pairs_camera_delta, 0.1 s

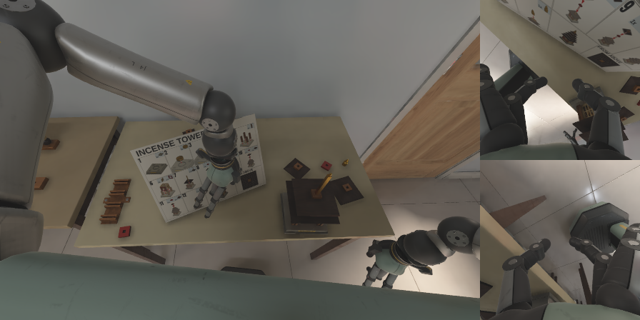R 437 340 659, -1 57 82, -36 76 -53, 30, tips 0 -25 145, 23 101 131, 0 23 146, -23 100 131. L -43 87 622, 1 57 82, 65 -62 43, 40, tips 0 29 145, 23 -102 129, 0 -28 146, -23 -102 129. Base. Camera 740, 0 -57 -82

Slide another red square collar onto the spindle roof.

R: position x=-1 y=+0 z=-1 rotation rx=+0.1 ry=+0.1 rz=+0.0 grip=-1 thumb thumb_x=+0 thumb_y=+0 thumb_z=+0 index index_x=+0 index_y=+2 index_z=-2 middle middle_x=+0 middle_y=+0 middle_z=+0 ring ring_x=+0 ring_y=+3 ring_z=-3 | L: position x=-31 y=-26 z=-18 rotation rx=-0.1 ry=-4.3 rz=-6.1 grip=+11 thumb thumb_x=+0 thumb_y=+6 thumb_z=+0 index index_x=+0 index_y=+0 index_z=+0 middle middle_x=+0 middle_y=-6 middle_z=+0 ring ring_x=+0 ring_y=+0 ring_z=+0 | base forward=+0 left=+0 turn_left=+0.0
